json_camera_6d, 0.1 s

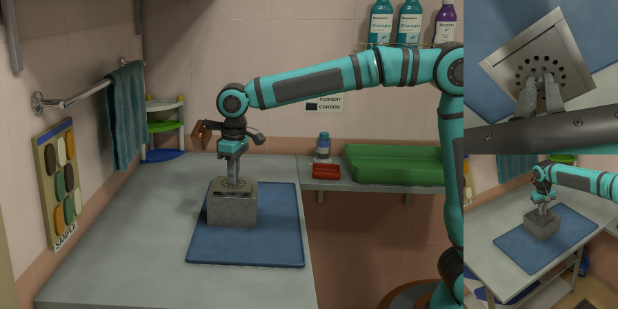R 5 68 1264, 0 94 33, -40 30 -86, 13. Camera 607, 0 -94 -33
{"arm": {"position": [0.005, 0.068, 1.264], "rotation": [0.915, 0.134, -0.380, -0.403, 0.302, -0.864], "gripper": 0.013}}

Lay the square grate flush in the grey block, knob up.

{"arm": {"position": [0.004, 0.076, 1.267], "rotation": [0.915, 0.133, -0.380, -0.403, 0.303, -0.864], "gripper": 0.000}}
